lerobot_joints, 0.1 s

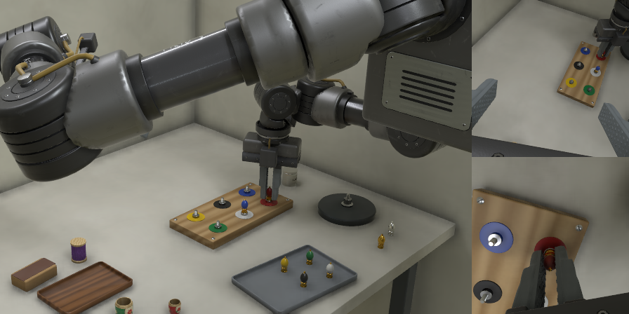R joints 22 -6 0 73 -51 -98 -65, 520 -149 41, 0 0 -100, -88 -47 0, 12. L joints 57 49 -60 94 -50 8 -133, 590 198 278, 28 -74 -61, -96 -26 -11, 110. Torso joints 881. Base. Camera -351 988 771, 59 -69 -42, -75 -66 3
{"right_j1.pos": 21.8, "right_j2.pos": -6.2, "right_j3.pos": 0.5, "right_j4.pos": 73.1, "right_j5.pos": -51.1, "right_j6.pos": -97.6, "right_j7.pos": -65.2, "right_grip.pos": 11, "left_j1.pos": 56.7, "left_j2.pos": 48.6, "left_j3.pos": -60.5, "left_j4.pos": 93.8, "left_j5.pos": -50.3, "left_j6.pos": 8.0, "left_j7.pos": -132.7, "left_grip.pos": 100, "t1.pos": 881.1, "forward.pos": 0.0, "left.pos": 0.0, "turn_left.pos": 0.0}

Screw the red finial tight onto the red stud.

{"right_j1.pos": 21.2, "right_j2.pos": -6.1, "right_j3.pos": -0.7, "right_j4.pos": 74.1, "right_j5.pos": -46.2, "right_j6.pos": -97.6, "right_j7.pos": -58.6, "right_grip.pos": 7, "left_j1.pos": 56.7, "left_j2.pos": 48.5, "left_j3.pos": -60.5, "left_j4.pos": 93.8, "left_j5.pos": -50.3, "left_j6.pos": 8.0, "left_j7.pos": -132.7, "left_grip.pos": 100, "t1.pos": 881.1, "forward.pos": 0.0, "left.pos": 0.0, "turn_left.pos": 0.0}
